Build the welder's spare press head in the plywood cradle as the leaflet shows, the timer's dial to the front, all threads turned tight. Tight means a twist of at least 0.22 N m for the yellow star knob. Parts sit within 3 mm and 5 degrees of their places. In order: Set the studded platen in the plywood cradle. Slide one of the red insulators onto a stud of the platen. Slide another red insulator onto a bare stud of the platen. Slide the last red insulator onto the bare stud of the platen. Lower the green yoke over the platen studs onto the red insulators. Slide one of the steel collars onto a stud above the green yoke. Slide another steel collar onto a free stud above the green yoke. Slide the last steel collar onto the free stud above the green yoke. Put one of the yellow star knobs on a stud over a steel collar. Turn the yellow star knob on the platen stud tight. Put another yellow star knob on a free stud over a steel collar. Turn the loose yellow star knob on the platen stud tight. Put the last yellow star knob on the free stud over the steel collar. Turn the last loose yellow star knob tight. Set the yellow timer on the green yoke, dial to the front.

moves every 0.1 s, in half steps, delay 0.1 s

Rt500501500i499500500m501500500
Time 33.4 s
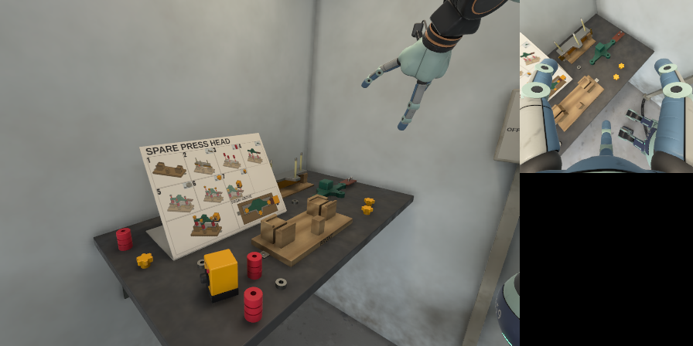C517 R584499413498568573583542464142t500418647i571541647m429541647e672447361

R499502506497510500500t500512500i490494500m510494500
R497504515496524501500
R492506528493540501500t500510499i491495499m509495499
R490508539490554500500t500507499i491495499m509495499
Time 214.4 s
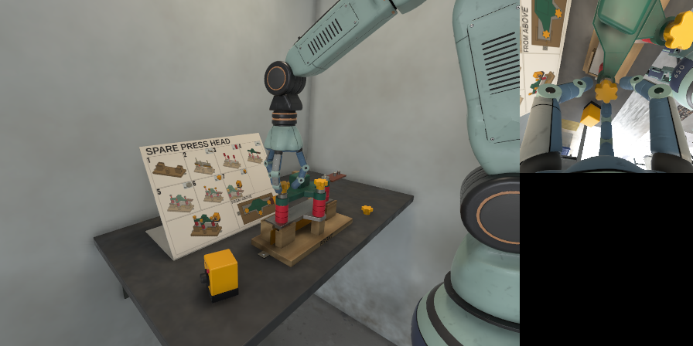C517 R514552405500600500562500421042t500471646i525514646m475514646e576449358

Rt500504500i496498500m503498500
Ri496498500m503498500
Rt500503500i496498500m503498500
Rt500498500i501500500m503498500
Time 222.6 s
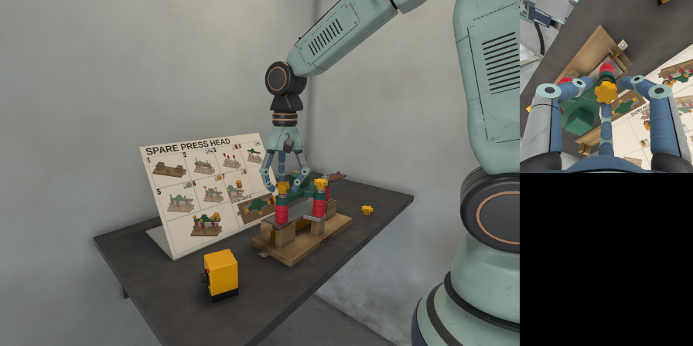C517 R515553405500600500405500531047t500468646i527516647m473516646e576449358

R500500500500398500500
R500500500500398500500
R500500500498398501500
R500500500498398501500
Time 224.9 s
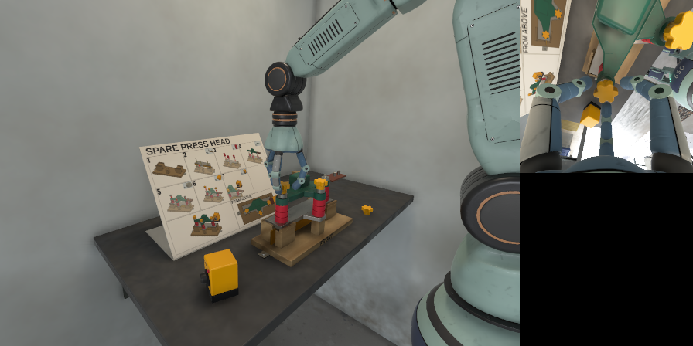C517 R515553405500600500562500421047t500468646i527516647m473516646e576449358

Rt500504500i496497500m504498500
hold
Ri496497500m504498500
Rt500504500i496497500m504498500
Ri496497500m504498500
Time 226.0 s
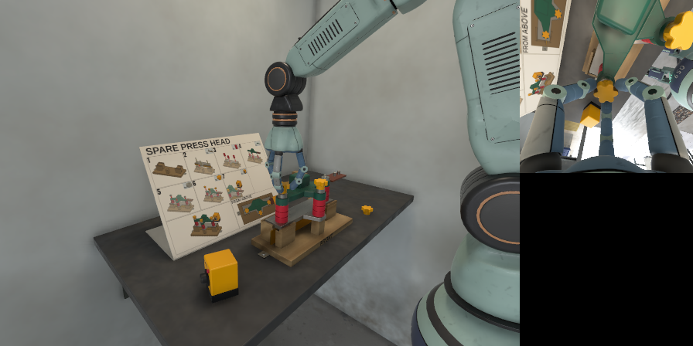C517 R515553405500600500562500421028t500477646i519511646m482511646e576449358

Ri475486485
Rt500519491m523487486
hold
R500498500500514500500
R500498500500538500500
R500498500500564500500
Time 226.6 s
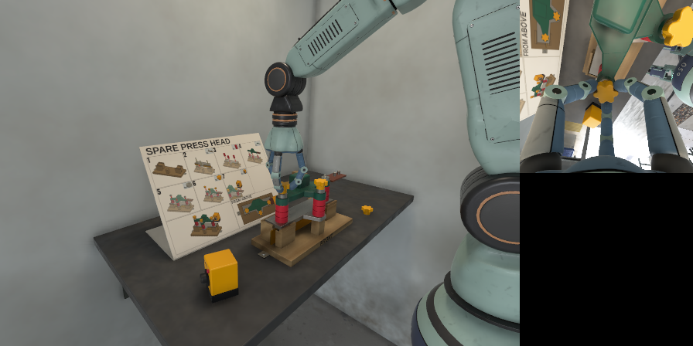C517 R515553405500600500551500414028t500477646i519510646m482511646e576449358

R500498500500586500500
R500498500500598500500
R501498502500602500500t500521489i472484482m525484483
R501498502500602500500t500524488i469483479m528483480
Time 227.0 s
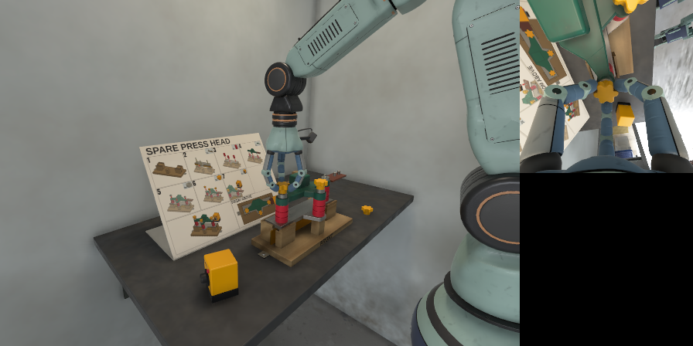C517 R514553405499600500484500401028t500477645i519510646m482511646e576449358

R502498499502602499500t500526486i467481476m531481477
R502498499500602497500
R503498500499600498500
R503498500500602500500
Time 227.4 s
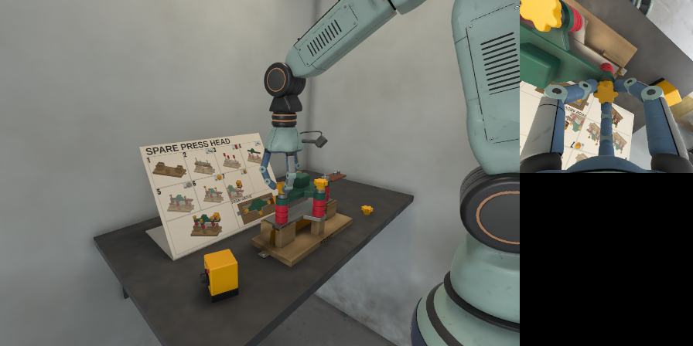C517 R514553405500600499420500439027t500478645i518511646m482511646e576449358

R502498499502602499500
R502498499502602499500
R502498499500602500500
R503498497500602500500
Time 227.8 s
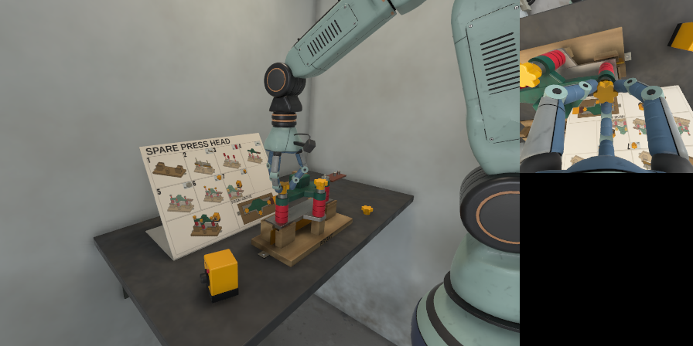C517 R514553405499600500401499511027t500477645i518511646m482511646e576449358

R503498497499602498500
R503498497499602498500
R503498497502602499500
R503498497502600499500
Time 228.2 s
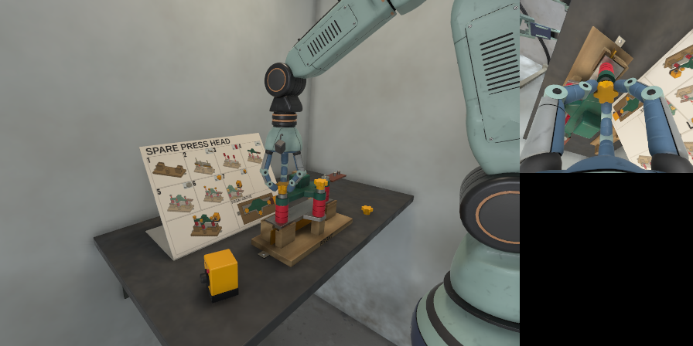C517 R514553405500600500436500577027t500478645i518511646m482511646e576449358

R502498496500602500500
R500498497499602498500
R500498497499602498500
R500498497500602500500
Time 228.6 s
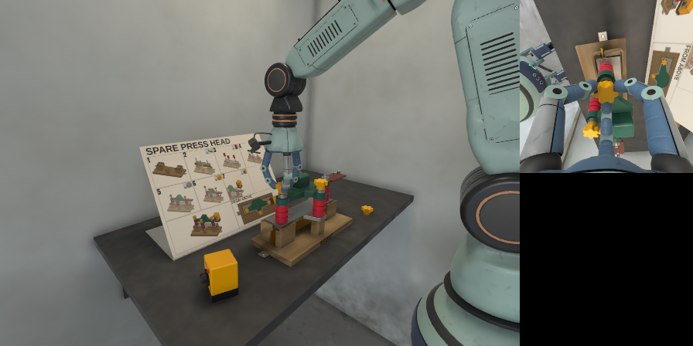C517 R515553406500600500507500600027t500478645i518511646m482511646e575449358

R500498497500602500500
R500498497500604500500
R500498497500602500500
R500498497499602498500
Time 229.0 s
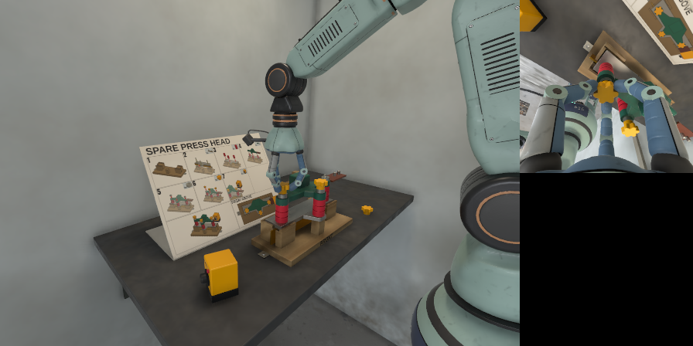C517 R515553405499600500574501567027t500478645i518511646m482511646e576449358

R500498497499602498500
R499498498502602499500
R499498498502602499500
R499498498500592500500i468480477m532481476
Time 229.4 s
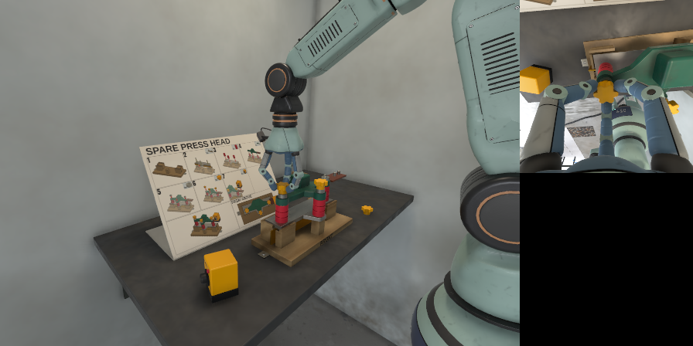C517 R515553405500600500600500499027t500478645i518511646m482511646e576449358

R499498498500572500500
R499498498500544500500
R499498498500518500500t500524487i470482479m529483479
Rt500519491i475484484m524485484
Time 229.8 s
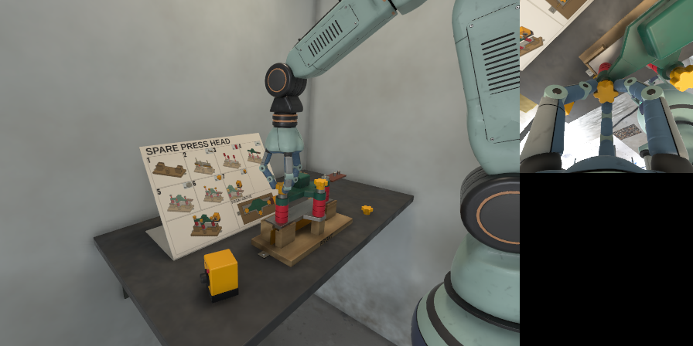C517 R515553405500600500593500463027t500478645i519510646m482511646e576449358

Rt500522489i472483481m527483481
Rt500525487i469481478m530482478
Rt500513494i483490491m516490491
Rt500499500i499500500m501500500
Rt500498500i502501500m498501500
Rt500496500i503502500m497502500
R500500500t500493500i507504500m493504500
Ri507504499m492504500
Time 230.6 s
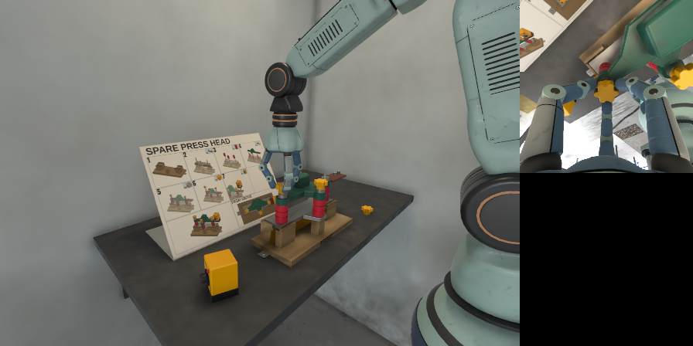C517 R515553405500600500593500463035t500474646i522512647m480513646e576449358

Ri505503500
Ri502501500m497501500
R500500500500488500500t500500501
R500500500500464500500
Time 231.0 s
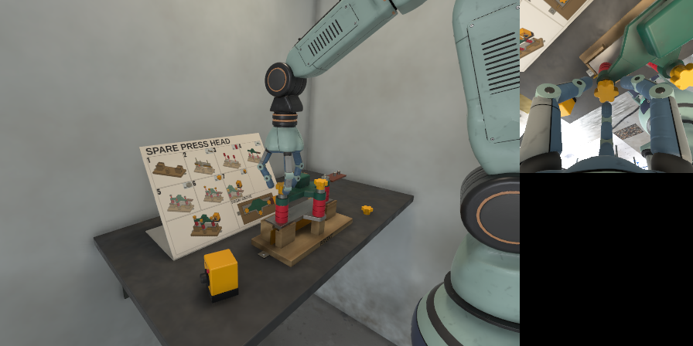C517 R515553405500600500593500464047t500469646i528516646m473516646e576449358

R500500500500436500500
R500500500498414501500
R500500500498404501500
R500500500500400500500
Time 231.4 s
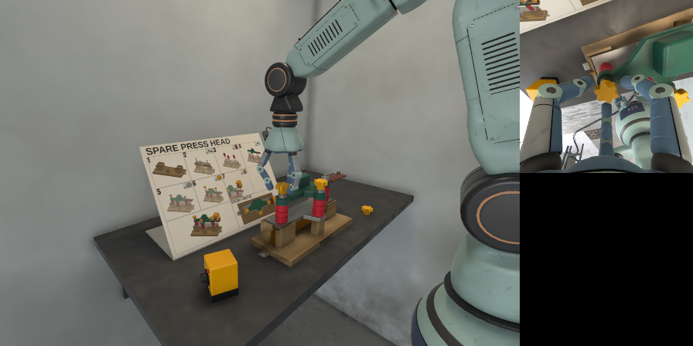C517 R515553405499600500599501515047t500469647i528516646m473516646e576449358

R500500500500396500500
R500500500500398500500
R500500500498398501500
R500500500498398501500
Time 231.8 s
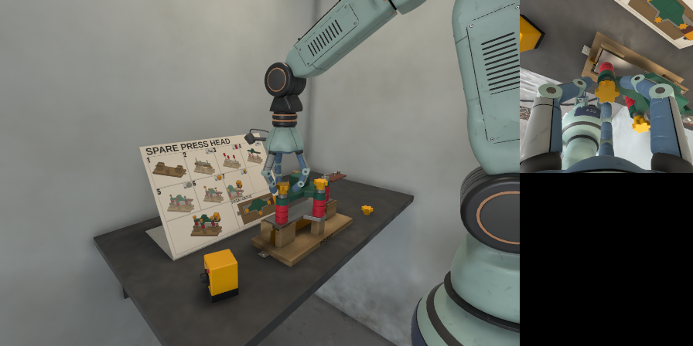C517 R515553405500600500561500579047t500469647i528516646m473516646e576449358

R500500500500398500500
R500500500500398500500
R500500500498398501500
R500500500498400501500
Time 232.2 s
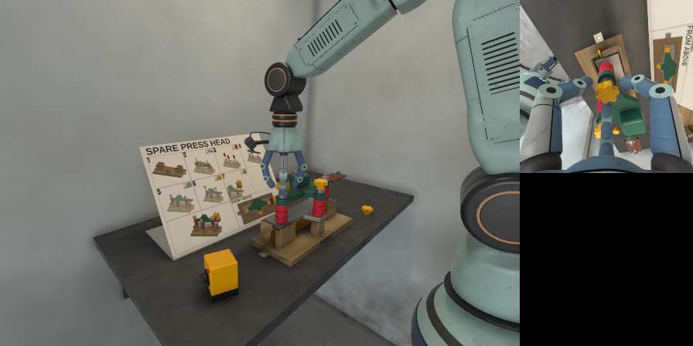C517 R515553405500600500489500599047t500469647i528516646m473516646e576449358

R500500500500398500500
R500500500500398500500
R500500500498398501500
R500500500498398501500
